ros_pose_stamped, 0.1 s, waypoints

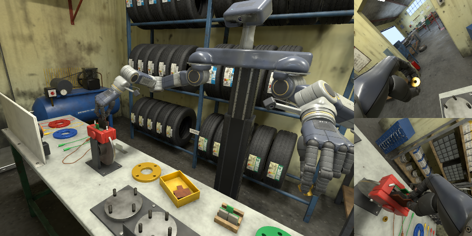R 463 -510 1067, -3 -37 -93, 100 -9 1, 0, tips 15 38 125, 24 51 126, 6 52 124, -10 40 60, -21 40 54. L 604 289 1153, 44 7 -90, -89 -12 -44, 19, tips 15 -30 124, 23 -64 125, 6 -63 125, -10 -43 56, -22 -42 51. Base. Camera 983 219 1379, -80 -49 -34, -53 84 5
right_pose: {position: {x: 0.4631, y: -0.5095, z: 1.0668}, orientation: {x: 0.726, y: 0.662, z: -0.136, w: 0.128}}
right_gripper: {position: 0.0000}
right_thumb: {thumb_x: 0.0148, thumb_y: 0.0376, thumb_z: 0.1245}
right_index: {index_x: 0.0238, index_y: 0.0512, index_z: 0.1259}
right_middle: {middle_x: 0.0064, middle_y: 0.0523, middle_z: 0.1240}
right_ring: {ring_x: -0.0098, ring_y: 0.0403, ring_z: 0.0596}
right_little: {little_x: -0.0212, little_y: 0.0398, little_z: 0.0538}
left_pose: {position: {x: 0.6035, y: 0.2893, z: 1.1528}, orientation: {x: -0.733, y: 0.640, z: -0.147, w: 0.175}}
left_gripper: {position: 0.0186}
left_thumb: {thumb_x: 0.0147, thumb_y: -0.0298, thumb_z: 0.1242}
left_index: {index_x: 0.0235, index_y: -0.0639, index_z: 0.1252}
left_middle: {middle_x: 0.0059, middle_y: -0.0629, middle_z: 0.1249}
left_ring: {ring_x: -0.0100, ring_y: -0.0429, ring_z: 0.0560}
left_little: {little_x: -0.0218, little_y: -0.0418, little_z: 0.0511}
base: {forward: 0.0000, left: 0.0000, turn_left: 0.000}

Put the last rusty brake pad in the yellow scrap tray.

right_pose: {position: {x: 0.4656, y: -0.5022, z: 1.1052}, orientation: {x: 0.723, y: 0.664, z: -0.140, w: 0.128}}
right_thumb: {thumb_x: 0.0167, thumb_y: 0.0534, thumb_z: 0.1191}
right_index: {index_x: 0.0220, index_y: 0.0443, index_z: 0.1232}
right_middle: {middle_x: 0.0060, middle_y: 0.0490, middle_z: 0.1222}
right_ring: {ring_x: -0.0099, ring_y: 0.0409, ring_z: 0.0584}
right_little: {little_x: -0.0207, little_y: 0.0398, little_z: 0.0531}
left_pose: {position: {x: 0.6033, y: 0.2899, z: 1.1530}, orientation: {x: -0.733, y: 0.640, z: -0.147, w: 0.175}}
left_gripper: {position: 0.0043}
left_thumb: {thumb_x: 0.0166, thumb_y: -0.0439, thumb_z: 0.1201}
left_index: {index_x: 0.0222, index_y: -0.0553, index_z: 0.1226}
left_middle: {middle_x: 0.0062, middle_y: -0.0575, middle_z: 0.1226}
left_ring: {ring_x: -0.0101, ring_y: -0.0431, ring_z: 0.0558}
left_little: {little_x: -0.0214, little_y: -0.0418, little_z: 0.0511}
base: {forward: -0.0002, left: -0.0004, turn_left: 0.000}
